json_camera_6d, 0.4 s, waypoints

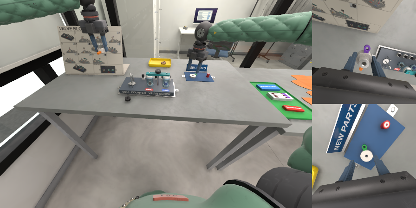R 247 -229 689, 0 71 70, 63 55 -55, 56. L -294 -298 561, 0 72 70, 100 5 -5, 41. Camera 1228, 0 -72 -69
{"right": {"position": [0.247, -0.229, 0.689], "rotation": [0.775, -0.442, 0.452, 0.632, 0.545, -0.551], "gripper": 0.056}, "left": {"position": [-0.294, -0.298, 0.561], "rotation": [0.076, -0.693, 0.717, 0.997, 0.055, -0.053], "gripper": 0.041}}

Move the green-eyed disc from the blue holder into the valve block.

{"right": {"position": [0.253, -0.213, 0.694], "rotation": [0.775, -0.440, 0.453, 0.632, 0.541, -0.555], "gripper": 0.056}, "left": {"position": [-0.295, -0.298, 0.561], "rotation": [0.076, -0.693, 0.717, 0.997, 0.054, -0.054], "gripper": 0.033}}
